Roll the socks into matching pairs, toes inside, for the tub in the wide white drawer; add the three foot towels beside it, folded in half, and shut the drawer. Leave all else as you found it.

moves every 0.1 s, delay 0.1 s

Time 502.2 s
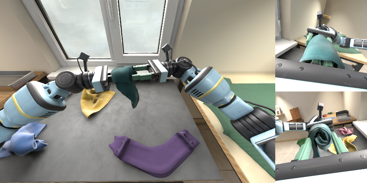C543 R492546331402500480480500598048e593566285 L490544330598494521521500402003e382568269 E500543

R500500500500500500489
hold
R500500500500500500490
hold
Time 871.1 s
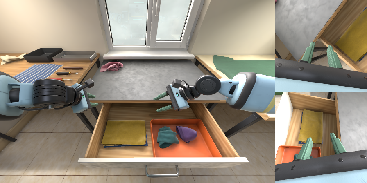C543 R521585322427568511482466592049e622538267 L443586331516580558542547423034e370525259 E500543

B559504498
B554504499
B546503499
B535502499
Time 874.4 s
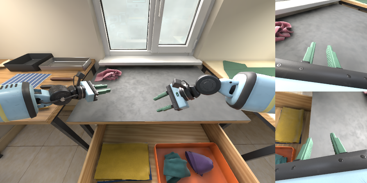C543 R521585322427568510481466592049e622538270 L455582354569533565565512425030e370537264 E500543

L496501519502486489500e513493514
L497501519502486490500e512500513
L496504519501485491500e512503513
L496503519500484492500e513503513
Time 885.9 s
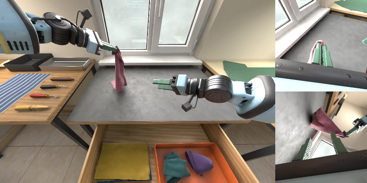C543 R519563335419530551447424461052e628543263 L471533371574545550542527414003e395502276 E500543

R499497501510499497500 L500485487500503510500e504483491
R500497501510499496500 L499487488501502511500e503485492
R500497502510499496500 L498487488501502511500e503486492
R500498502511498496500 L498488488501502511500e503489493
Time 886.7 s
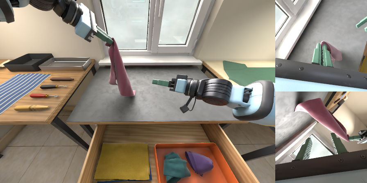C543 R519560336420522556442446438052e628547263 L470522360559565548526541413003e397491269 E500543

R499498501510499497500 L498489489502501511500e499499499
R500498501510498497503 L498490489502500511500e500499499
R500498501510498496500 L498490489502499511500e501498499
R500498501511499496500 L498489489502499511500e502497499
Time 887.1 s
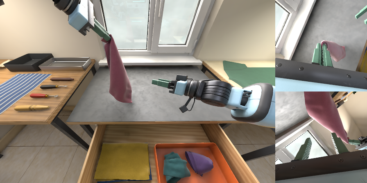C543 R519559337420517557441460430055e628549263 L469517355548572550519547414003e396491268 E500543

R499498500511499497500 L498490489502500511500e503497500
R500498501510499497500 L498491489502499512500e503498500
R500498501510499496500 L498491489502498512500e504497500
R500499501510499496500 L498490488502499511500e504497500
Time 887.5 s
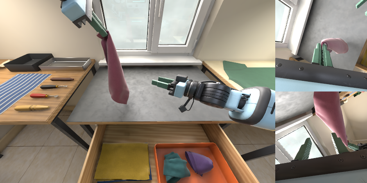C543 R519559337420512558440477423055e627552262 L468513349532578553511553416003e398489268 E500543

R499499500510498497500 L498490488502499511500e504497499
R499499500510498497500 L497492488502498511500e505497500
R500498501510499496500 L498493489501499510500e506497501
R500499500509499497500 L498494490501499509500e506498502
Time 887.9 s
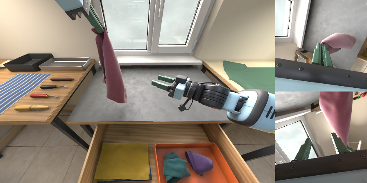C543 R519558337419508558441491419055e627554262 L467509344519581556505556417003e399488268 E500543

R499500500506499498500 L499495492501499508500e505498502
R500499500504500499500 L499496493500499506500e504498501
R500499500503500499500
L500499499500500501500
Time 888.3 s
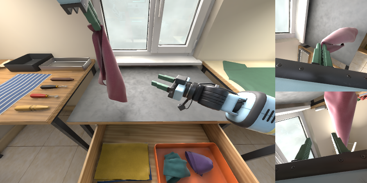C543 R518558337419505558442500419055e627556262 L466508341510582556500557418003e401487269 E500543

hold
hold
hold
hold
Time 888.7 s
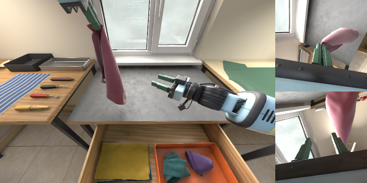C543 R518558337419505558442500418055e627556262 L467507341510582556500557417003e402487269 E500543

hold
hold
hold
hold
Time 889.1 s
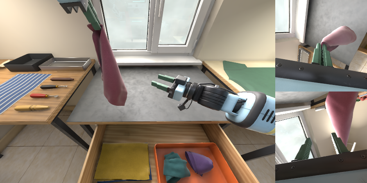C543 R518558337419505558442500418055e627556262 L467507341510582556500557417003e402487269 E500543

hold
hold
hold
hold
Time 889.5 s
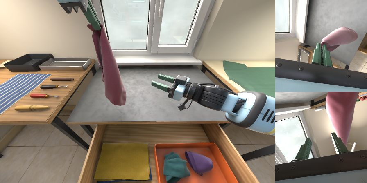C543 R518558337419505558442500418055e627556262 L467507341510582556500556417003e402487269 E500543

hold
hold
hold
hold
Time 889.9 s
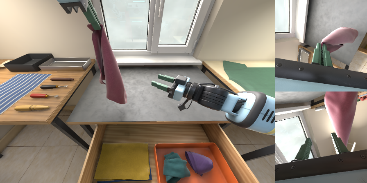C543 R518558337419505558442500418055e627556262 L467507341510582556500556417003e402487269 E500543

hold
hold
hold
hold
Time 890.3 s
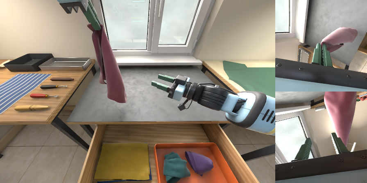C543 R518558337419505558442500418055e627556262 L467507341510582556500556417003e402487269 E500543

hold
hold
hold
hold
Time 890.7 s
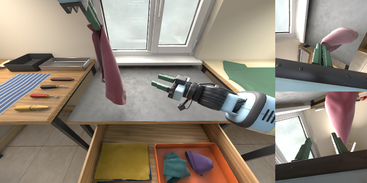C543 R518558337419505558442500418055e627556262 L467507341510582556500556417003e402487269 E500543

hold
hold
hold
hold
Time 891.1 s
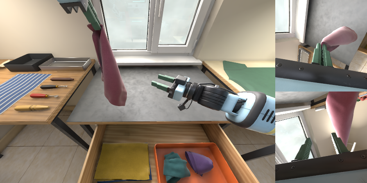C543 R518558337419505558442500418055e627556262 L467507341510582556500556417003e402487269 E500543

hold
hold
hold
hold
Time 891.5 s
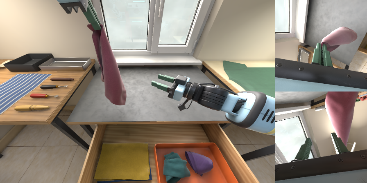C543 R518558337419505558442500418055e627556262 L467507341510582556500556417003e402487269 E500543

hold
hold
hold
hold
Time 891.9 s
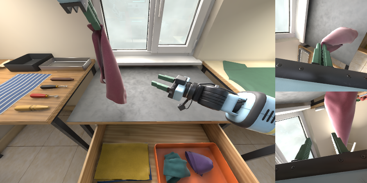C543 R518558337419505558442500418055e627556262 L467507341510582556500556417003e402487269 E500543

hold
hold
hold
hold
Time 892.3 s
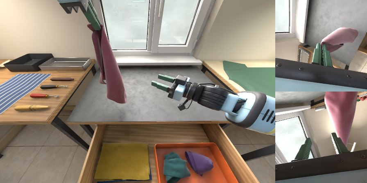C543 R518558337419505558442500418055e627556262 L467507341510582556500556417003e402487269 E500543

hold
hold
hold
hold
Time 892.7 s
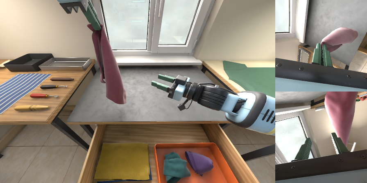C543 R518558337419505558442500418055e627556262 L467507341510582556500556417003e402487269 E500543

hold
B498500500
B490499500
B477498500
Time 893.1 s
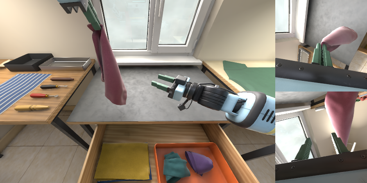C543 R518558337419505558442500418055e627556261 L467508341510582556500556417003e402487268 E500543

B463497500
B451496500
B444495500
B443495499
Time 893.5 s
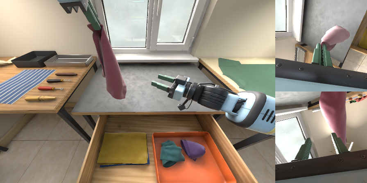C543 R518558337419505558442500418055e627556262 L467507341510582556500556417003e402487269 E500543

B447496499
B454496500
B466497500
B480498500
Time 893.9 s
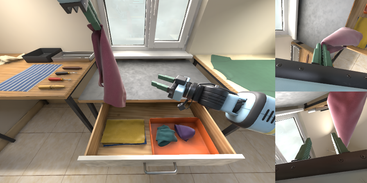C543 R518558338419505558442501419055e627557262 L467507341510582557500557418003e402487270 E500543

hold
hold
hold
hold
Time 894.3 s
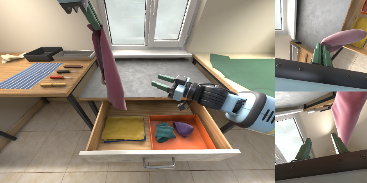C543 R518558337419505558442500419055e627556261 L467508341510582556500556417003e402487268 E500543

hold
hold
hold
hold
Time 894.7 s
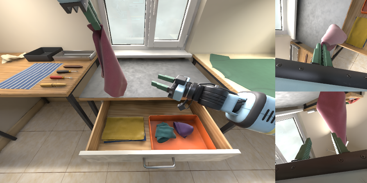C543 R518558337419505558442500418055e627556261 L467507341510582556500556417003e402487269 E500543

hold
L500501499499498499500
L500504498498496497500e499505504
L500506498497494496500e499510508
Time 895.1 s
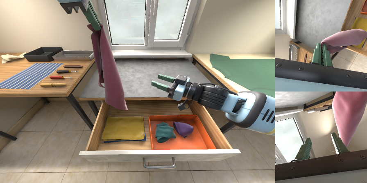C543 R518558337419505558442500418055e627556262 L467508341510583556503556417003e402487269 E500543

L499508498496492495500e499512510
L499509497494490494500e499513510
L500509496494489493500e500513510
L500509496494488492500e500514510
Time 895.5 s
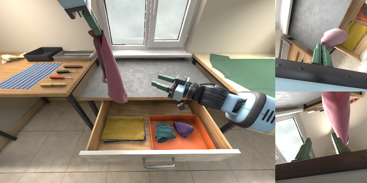C543 R518558337419505558442500418055e627556262 L466511339510586550518548414003e401492273 E500543

L500510496493488492500e499514509
L500509496493488492500e500513509
L500509496494488493500e499510506
L499509496494488493500
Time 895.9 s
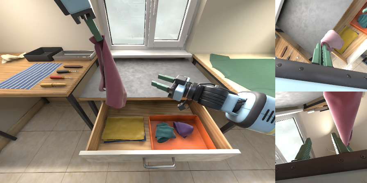C543 R518558337419505558442500418055e627556262 L466515338512589544539536415003e401498277 E500543

L499508496493488493500
L500507497493489492500
L500507497494489492500
L500507497494488493500
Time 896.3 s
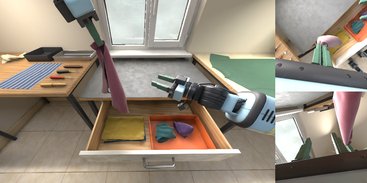C543 R518558337419505558442500418055e627556262 L466519336516592536558521421003e399501278 E500543

L500507497494488493500
L500507497494488493500
L500506497494488493500
L499506497494488494500
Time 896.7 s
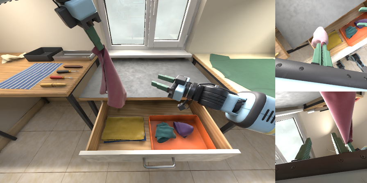C543 R518558337419505558442500418055e627556262 L466522335519593531571508431003e399503278 E500543

L499506497494487495500
L499506497494487495500
L499506497494487495500
L498506497494487495500
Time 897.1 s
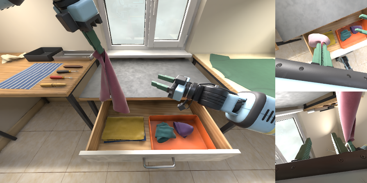C543 R518558337419505558442500418055e627556262 L465525334522594525585495448003e397505278 E500543

L499506497494487495500
L499506497494487495500
L499505498494487495500
L498505498494487495500
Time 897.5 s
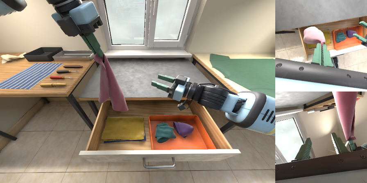C543 R518558337419505558442500418055e627556262 L465528332524595521593484466003e396506278 E500543

L498504498494487496500e496500497
L499504498494486496500e497498497
L500503498495486495500
L499502498495487495500
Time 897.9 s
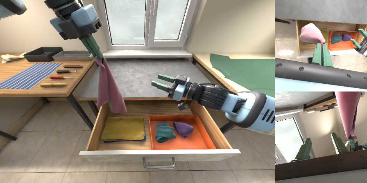C543 R518558337419505558442500418055e627556262 L465529332527595518596476485003e395506278 E500543

L499502499494487495500
L500501500494487495500
L500500500495487495500
L499499499495487495500
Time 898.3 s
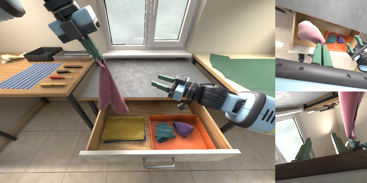C543 R518558337419505558442500418055e627556262 L464530331531594515594467509003e393507277 E500543

L499498499494487495500
L500498500495487495500
L501498500495487495500
L501497500495486494500
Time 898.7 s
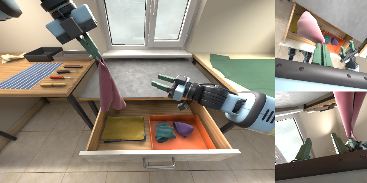C543 R518558337419505558442500418055e627556262 L464529331536592514588462529003e392508276 E500543

L500496500495486494500
L499496500495487495500
L500496500495487495500
L500496500495487495500
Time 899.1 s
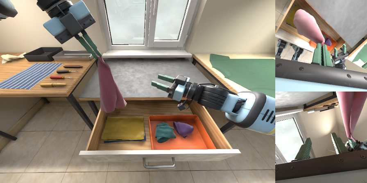C543 R518558337419505558442500418055e627556262 L464527331540591514578458547003e391508276 E500543

L500496500495487495500
L500496500494487494500
L500497501494487494500e496497495
L500496501494488493500
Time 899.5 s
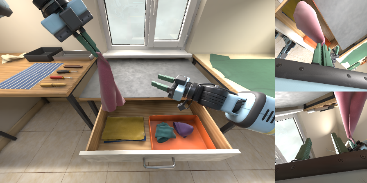C543 R518558337419505558442500418055e627556262 L464526331545588514563457565003e389508275 E500543

L500495500494488493500
L501496500493489492500
L501496500493489492500
L500496501493489492500
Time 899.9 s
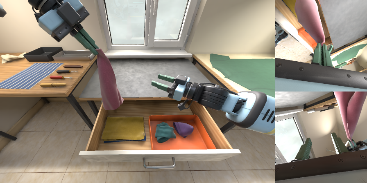C543 R518558337419505558442500418055e627556262 L464523331553584514544459580003e387508273 E500543

L500496500493489492500
L500495501493489492500
L500495501493490492500
L501495501493489492500
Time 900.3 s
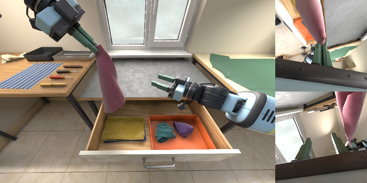C543 R518558337419505558442500418055e627556262 L464522332560579514527463589003e385509272 E500543

L501495501493489492500
L500494501493489492500
L500494502492489492500
L500494502493489492500
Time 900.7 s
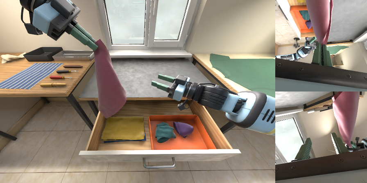C543 R518558337419505558442500418055e627556262 L464519332567573516508471595003e382510270 E500543

L500495502493489492500
L500494502493489492500
L500494503493489492500
L500494502493490493500
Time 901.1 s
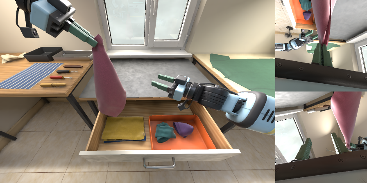C543 R518558337419505558442500418055e627556262 L464517333572566520490483598003e380511269 E500543

L499494502493490493500
L499494502493490493500
L499495502494491493500
L500496502496493495500
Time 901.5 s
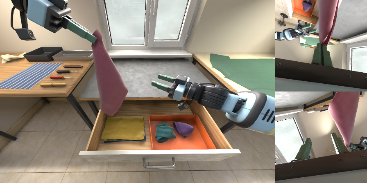C543 R518558337419505558442500418055e627556262 L464514334576560524472496596003e378512266 E500543

L500497502497495497500
L500498501498497498500
hold
hold
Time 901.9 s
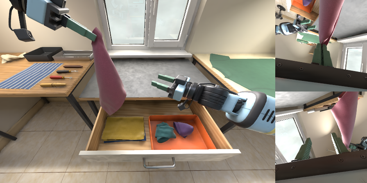C543 R518558337419505558442500418055e627556262 L464513334577558526468500595003e377512266 E500543

hold
hold
hold
hold
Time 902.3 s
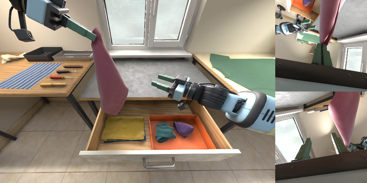C543 R518558337419505558442500418055e627556262 L464513334577558526468500595003e377512266 E500543

hold
hold
hold
hold
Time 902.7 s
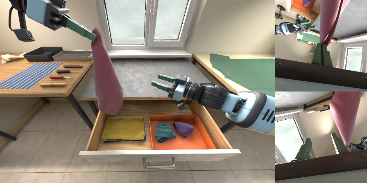C543 R518558337419505558442500418055e627556262 L464513334577558526468500595003e377512266 E500543

hold
hold
hold
hold
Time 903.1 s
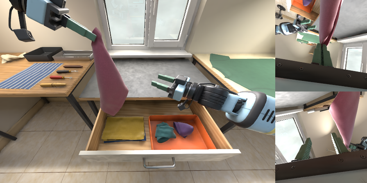C543 R518558337419505558442500418055e627556262 L464513334577558526468500595003e377512266 E500543

hold
hold
hold
hold
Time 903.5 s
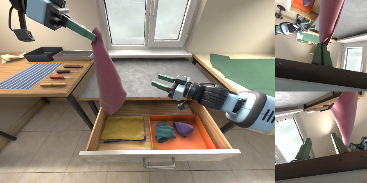C543 R518558337419505558442500418055e627556262 L464513334577558526468500595003e377512266 E500543

hold
hold
hold
hold
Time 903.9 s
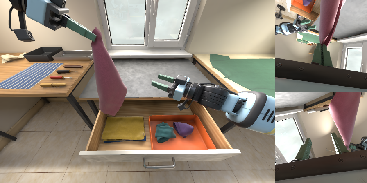C543 R518558337419505558442500418055e627556262 L464513334577558526468500595003e377512266 E500543

hold
hold
hold
hold
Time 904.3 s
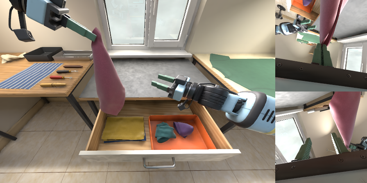C543 R518558337419505558442500418055e627556262 L464513334577558526468500595003e377512266 E500543

hold
hold
hold
hold
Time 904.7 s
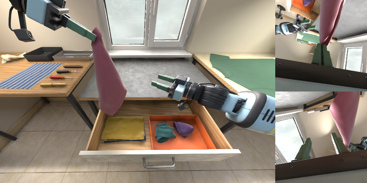C543 R518558337419505558442500418055e627556262 L464513334577558526468500595003e377512266 E500543

hold
hold
hold
hold
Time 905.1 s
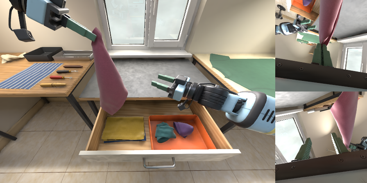C543 R518558337419505558442500418055e627556262 L464513334577558526468500595003e377512266 E500543

hold
hold
hold
hold
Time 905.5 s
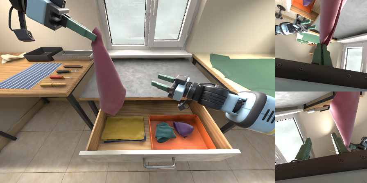C543 R518558337419505558442500418055e627556262 L464513334577558526468500595003e377512266 E500543

hold
hold
hold
hold
